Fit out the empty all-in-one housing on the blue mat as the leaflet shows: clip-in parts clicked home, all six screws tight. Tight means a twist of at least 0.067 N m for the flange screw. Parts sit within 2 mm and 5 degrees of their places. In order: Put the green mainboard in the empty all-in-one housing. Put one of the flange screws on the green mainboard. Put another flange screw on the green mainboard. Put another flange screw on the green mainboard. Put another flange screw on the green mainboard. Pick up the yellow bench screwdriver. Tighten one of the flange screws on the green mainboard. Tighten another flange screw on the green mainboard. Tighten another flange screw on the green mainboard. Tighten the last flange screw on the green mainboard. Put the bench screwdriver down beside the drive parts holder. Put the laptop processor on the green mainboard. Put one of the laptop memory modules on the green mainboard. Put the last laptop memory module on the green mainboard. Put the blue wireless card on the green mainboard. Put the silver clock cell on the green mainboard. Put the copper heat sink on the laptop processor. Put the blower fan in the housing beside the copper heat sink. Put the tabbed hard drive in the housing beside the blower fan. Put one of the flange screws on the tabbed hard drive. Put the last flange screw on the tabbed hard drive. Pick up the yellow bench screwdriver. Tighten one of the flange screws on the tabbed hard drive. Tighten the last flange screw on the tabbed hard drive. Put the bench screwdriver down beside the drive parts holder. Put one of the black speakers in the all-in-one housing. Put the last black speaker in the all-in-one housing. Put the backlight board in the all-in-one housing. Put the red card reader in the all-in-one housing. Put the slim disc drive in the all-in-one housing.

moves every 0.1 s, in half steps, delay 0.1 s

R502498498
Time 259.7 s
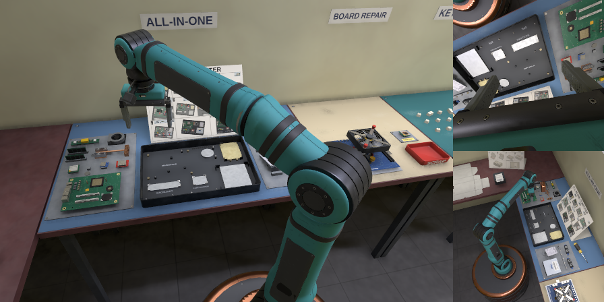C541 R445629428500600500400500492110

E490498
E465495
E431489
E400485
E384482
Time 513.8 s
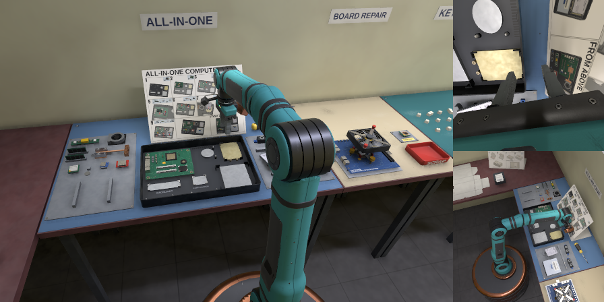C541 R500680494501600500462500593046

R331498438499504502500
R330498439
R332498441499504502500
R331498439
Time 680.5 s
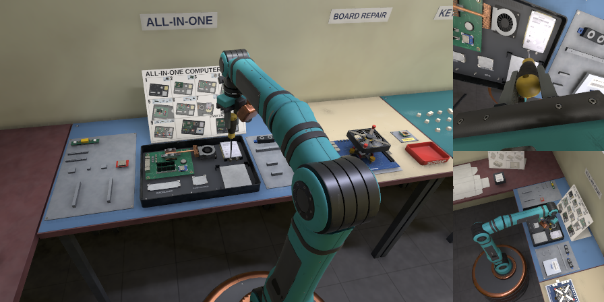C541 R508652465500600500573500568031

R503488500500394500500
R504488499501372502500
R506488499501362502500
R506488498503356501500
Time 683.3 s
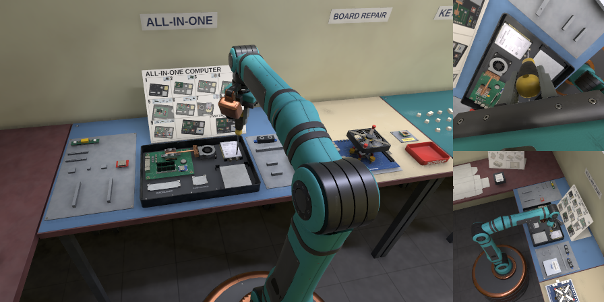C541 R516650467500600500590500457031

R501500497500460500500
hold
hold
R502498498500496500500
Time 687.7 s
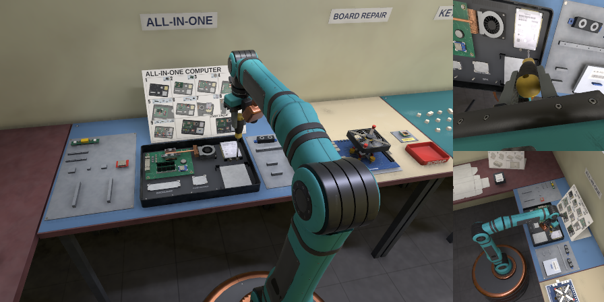C541 R515653466500600500583500556031

R501496498500496500500
R501488498500486500500
R499488497500446500500
R498490496500404500500
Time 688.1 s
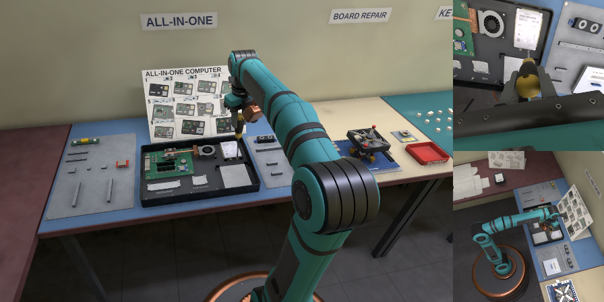C541 R515653466500600500581500559031

R497494495500372500500
R496496493500358500500
R497496492500352500500
R498498490501350502500
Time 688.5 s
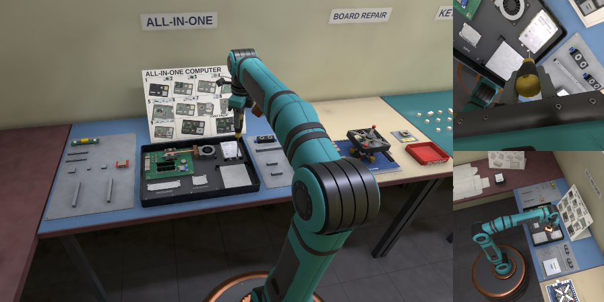C541 R515652466500600500527500596031

R501498492500348502500
R502498492500348500500
R504496493502348500500
R503496493502348501500
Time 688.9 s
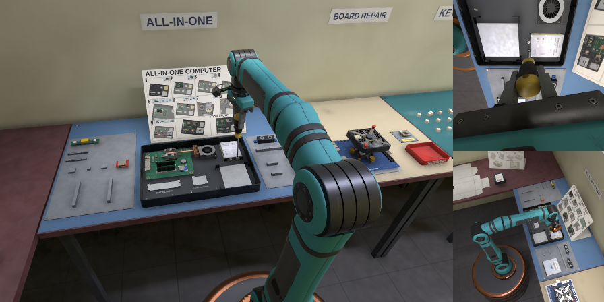C541 R515652465500600500448501585031

R505496494502348501500
R506498495500348500500
R507498496500348500500
R507498496500348500500
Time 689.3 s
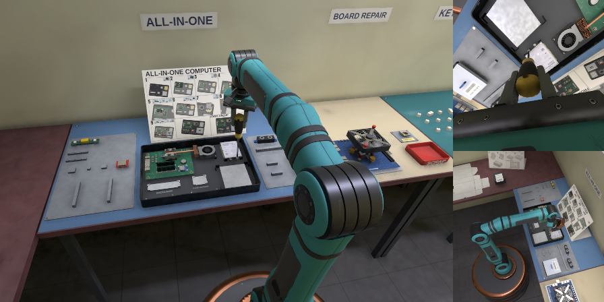C541 R515652464500600500402500519031

R508496497500348502500
R506496499500348502500
R506498502500348500500
R505498503500348500500
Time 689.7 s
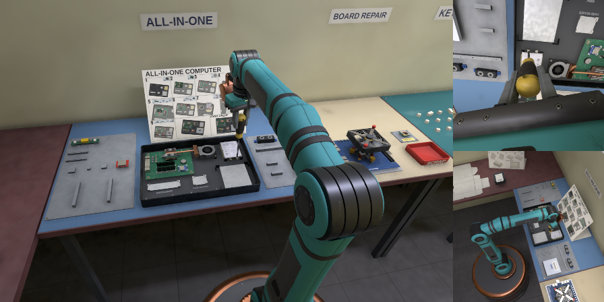C541 R516652464500600500419500441031

R504498504500348500500
R505496504500348500500
R502496504500348500500
R501498504500348500500
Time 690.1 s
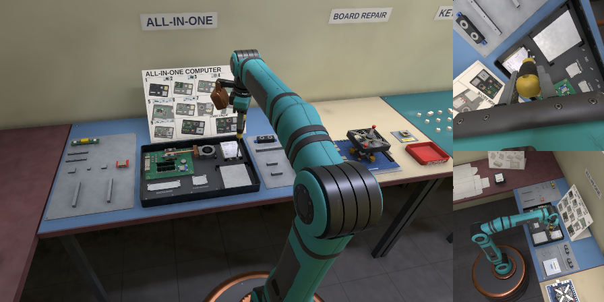C541 R517652465500600500489500401031

R500498504500354500500
R500504502498390500500
R500510500500440500500
R501510498500512500500
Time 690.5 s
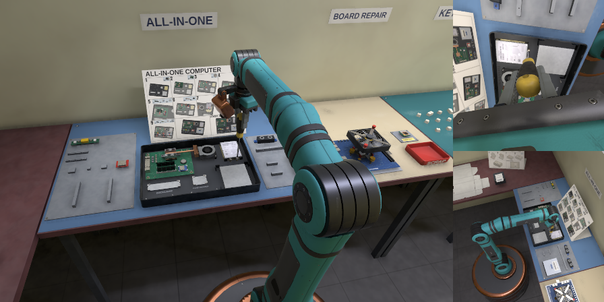C541 R517653466500600500557500418031

R501506496500576500500
R502504494500622500500
R500504491500644500500
R499504491500650500500
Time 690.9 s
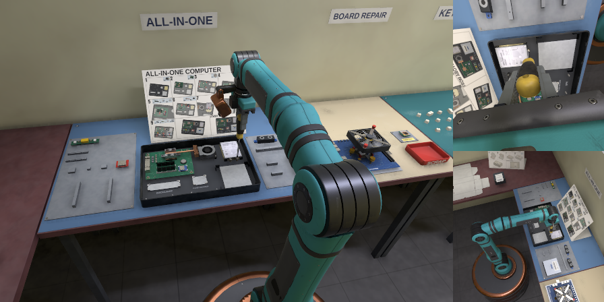C541 R517653465500600500524500403031

R499504492500650500500
R498504492500648500500
R496502493500648500500
R495502494500648500500
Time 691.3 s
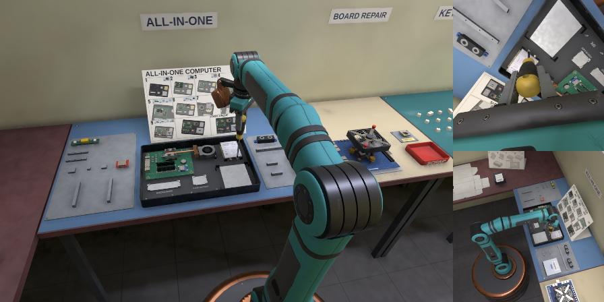C541 R517654465500600500447500415031

R494502495500648500500
R495502496500648500500
R495502497500648500500
R494502498500648500500
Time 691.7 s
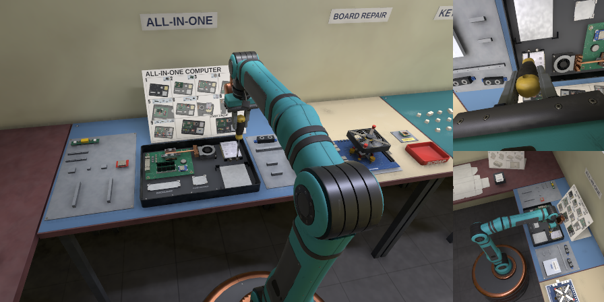C541 R516654464500600500402500479031

R494502499500650500500
R494502501500652500500
R497502503500654500500
R497502504500654500500
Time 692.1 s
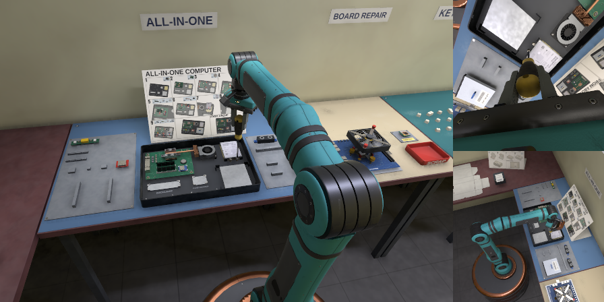C541 R515654464500600500417500556031

R498502504500654500500
R499502504500654500500
R500502504500654500500
R501502504500654500500
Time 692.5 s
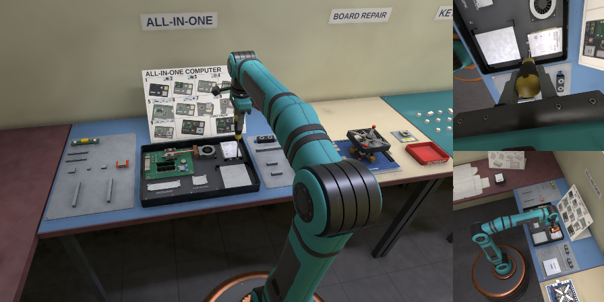C541 R515654465500600500486500599031

R502502504500654500500
R505502503500656500500
R505498502500632500500
R504490502500586500500
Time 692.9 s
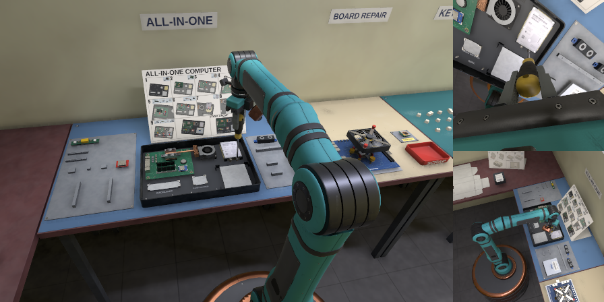C541 R515654466500600500563500577031

R501484499500520500500
R500486497500448500500
R496492495500396500500
R497496495500366500500
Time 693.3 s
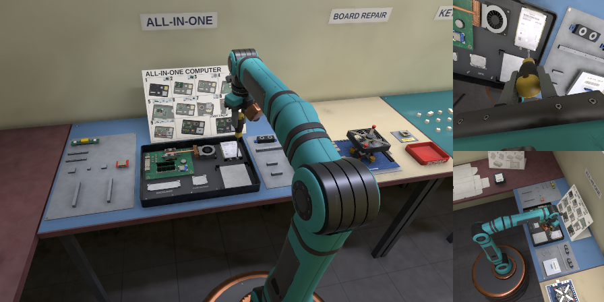C541 R515652466500600500570500572031

R496498493500354500500
R498498492500350500500
R500498492500348500500
R501498492500348500500
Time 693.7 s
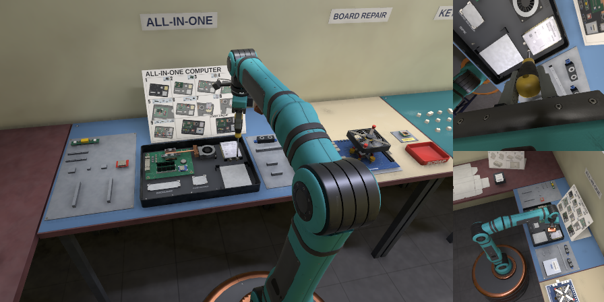C541 R514652466500600500499500600031

R503496492502348500500
R505496491501348503500
R505496491502348501500
R505496494500348500500
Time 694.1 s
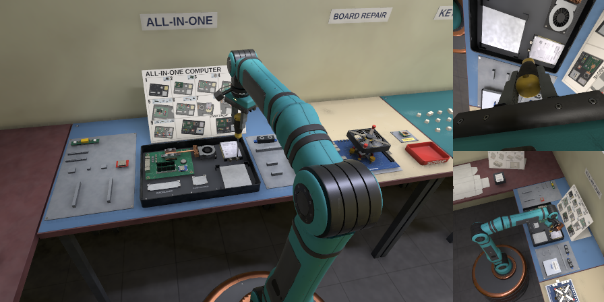C541 R515652465500600500426500567031

R506498495500348500500
R507498497500348500500
R508498498500348502500
R506496500500348502500
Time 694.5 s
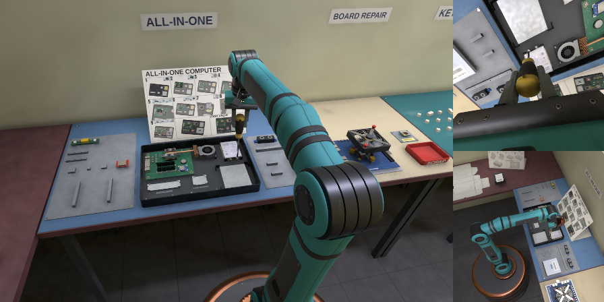C541 R516652464500600500400500491031

R506496501500348500500
R506498502500348500500
R506498502500348500500
R504498502500348500500
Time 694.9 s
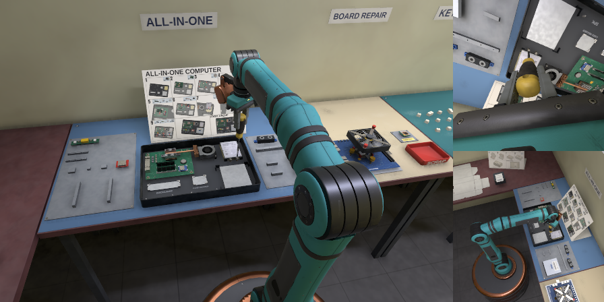C541 R517652465500600500440500420031

R502498503500348500500
R501496504500348500500
R501496506498348500500
R500496504498366500500
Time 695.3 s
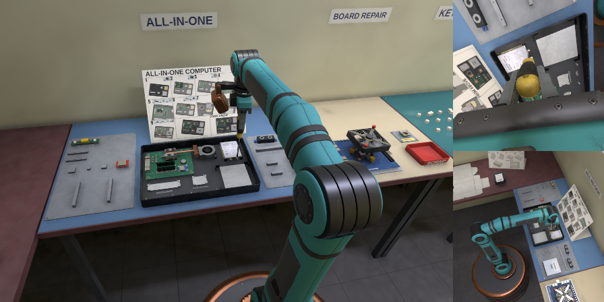C541 R517652465500600500518500402031

R499498502500408500500
R500498500500450500500
hold
hold
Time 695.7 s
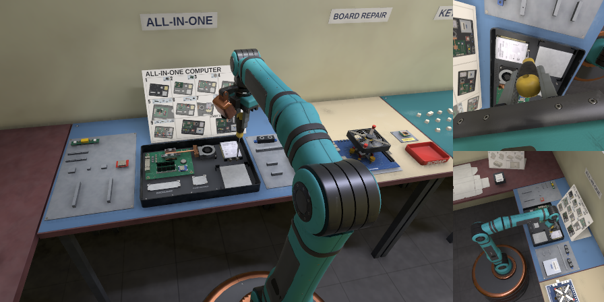C541 R517652466500600500563500422031

hold
hold
R500506497
R500512497500508500500
R501512496500546500500
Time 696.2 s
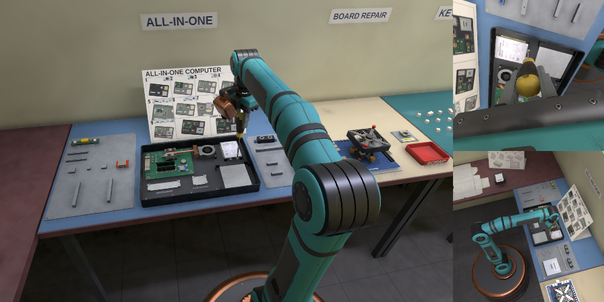C541 R517653466500600500564500423031

R502506494500590500500
R503502492500626500500
R500502491500644500500
R499502491500650500500
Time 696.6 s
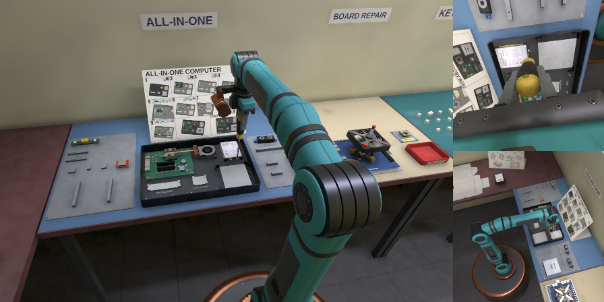C541 R517654465500600500523500403031

R499502492500650500500
R497502492500648500500
R496502493500648500500
R495502494500648500500
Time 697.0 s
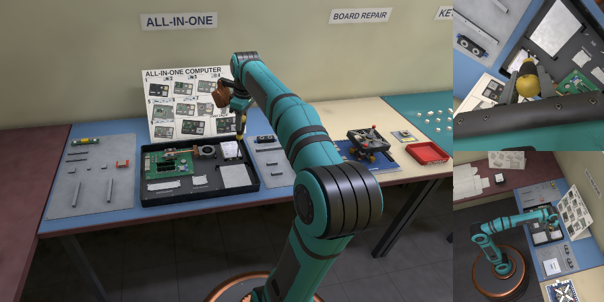C541 R517654465500600500445500416031

R493502495500648500500
R495502496500648500500
R495502497500648500500
R494502498500648500500
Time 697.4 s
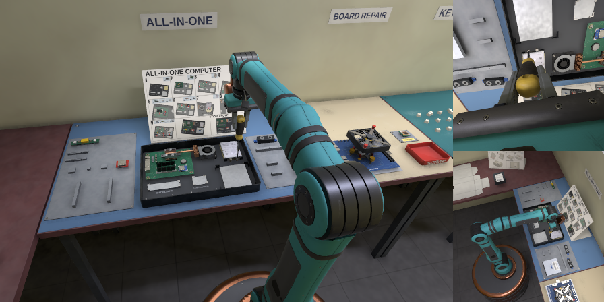C541 R516654464500600500402500481031

R494502499500648500500
R494502501500648500500
R495502504500648500500
R497502504500650500500
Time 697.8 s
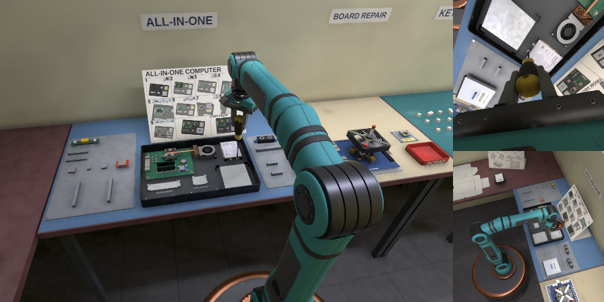C541 R515654464500600500418500557031

R498502504500652500500
R499502504500654500500
R500502504500654500500
R501502504500654500500
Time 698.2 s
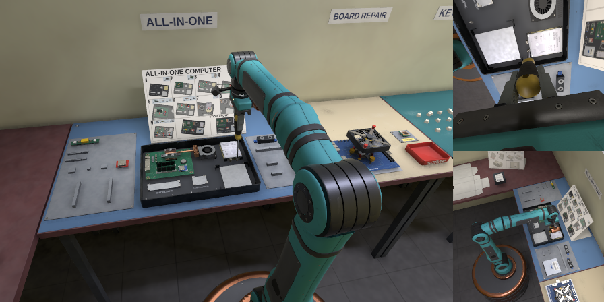C541 R515654465500600500485500599031

R504502504500654500500
R505502503500656500500
R505498502500632500500
R504490502
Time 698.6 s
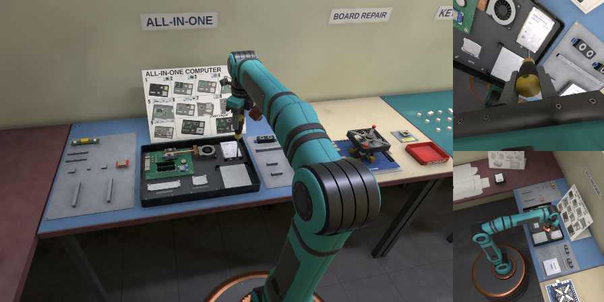C541 R515654466500600500563500577031

R501486499500520500500
R500486497500448500500
R496492495500396500500
R497496495500366500500
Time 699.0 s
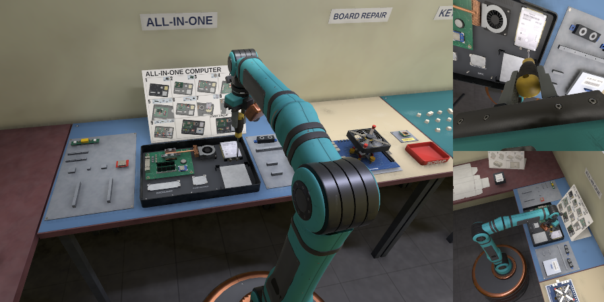C541 R515653466500600500570500572031

R496498493500354500500
R498498492500350500500
R500498492501350502500
R501496492500350502500
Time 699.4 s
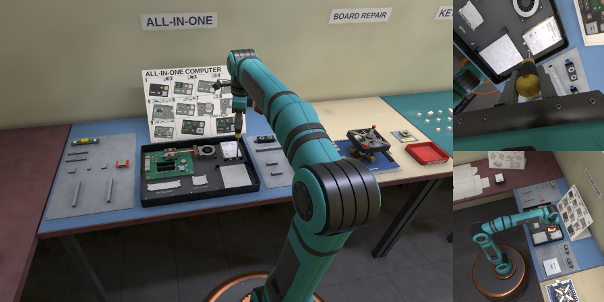C541 R514653466500600500499500600031

R503496492500348500500
R505496491502348501500
R505498491502348501500
R505498494501348501500
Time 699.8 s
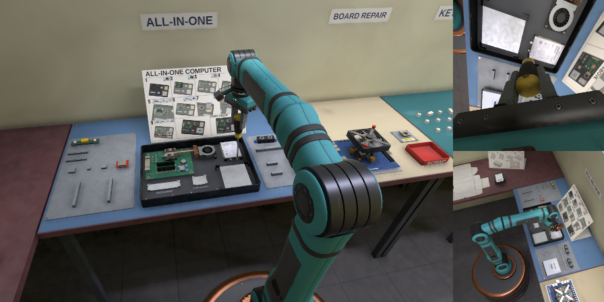C541 R515653465500600500426500567031

R506498495500348500500
R507496497500348500500
R508496498500348500500
R508496498500348502500
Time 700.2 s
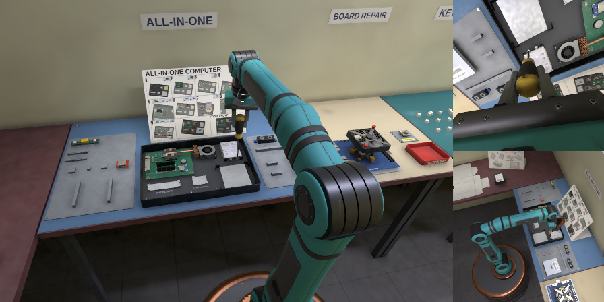C541 R516653464500600500400500491031

R506498499500348502500
R506498502500348500500
R505498503500348500500
R504498504500348500500
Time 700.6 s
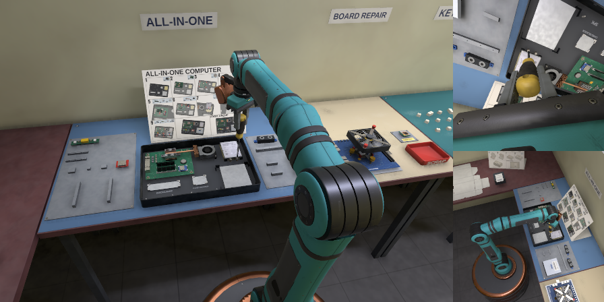C541 R517653464500600500440500420031

R502498503500348500500
R501496504500348500500
R501496504500348500500
R500500504500366500500
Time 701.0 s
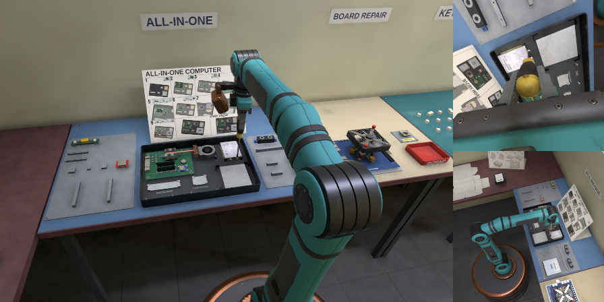C541 R517653465500600500518500402031

R499508502500408500500
R500512500500468500500
R501510496500540500500
R502504494500596500500
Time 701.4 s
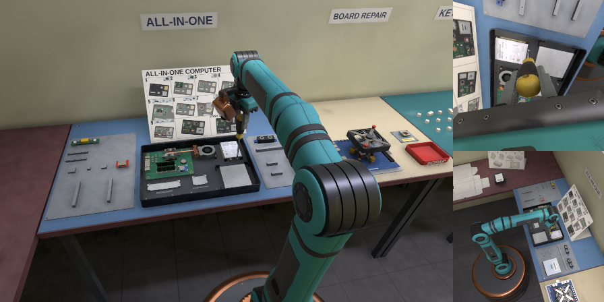C541 R517654466500600500559500419031

R503502492500632500500
R502502492500646500500
R498502491500650500500
R497502492500650500500
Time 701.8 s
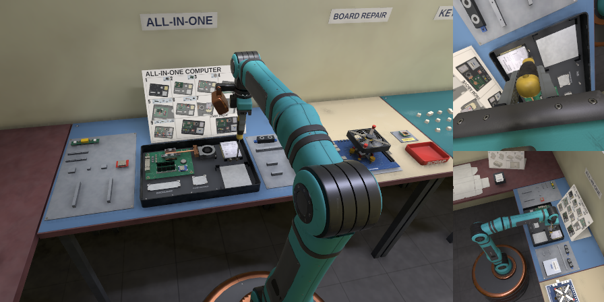C541 R517654465500600500497500400031

R497502492500650500500
R495502493500650500500
R494502494500648500500
R493502495500648500500
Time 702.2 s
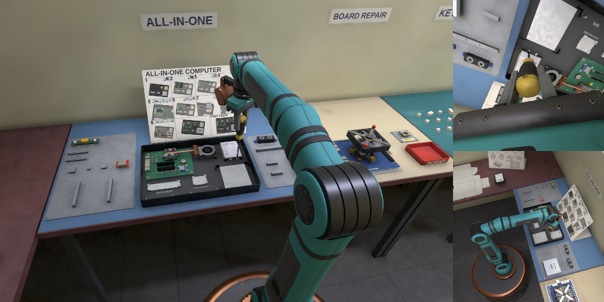C541 R517654464500600500426500433031

R495502496500648500500
R495502497500648500500
R494502499500648500500
R494502500500648500500
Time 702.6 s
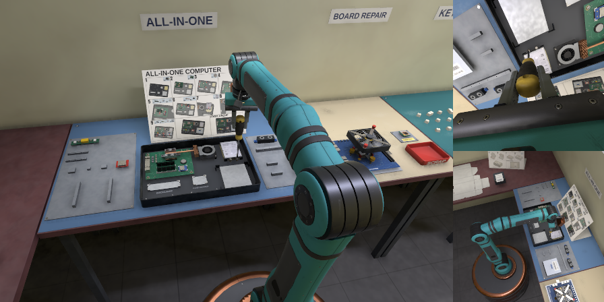C541 R516654464500600500400500506031

R494502501500650500500
R497502503500652500500
R498502504500654500500
R498502504500654500500
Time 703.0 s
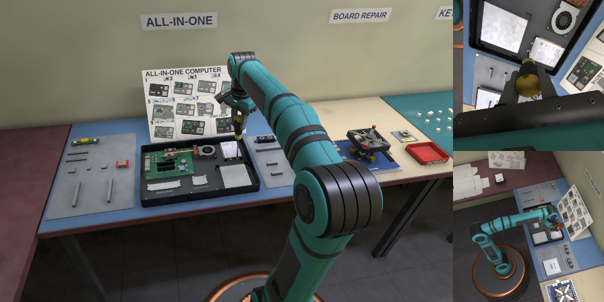C541 R515654465500600500435500576031

R499502504500654500500
R500502504500654500500
R501502504500656500500
R504502504500656500500
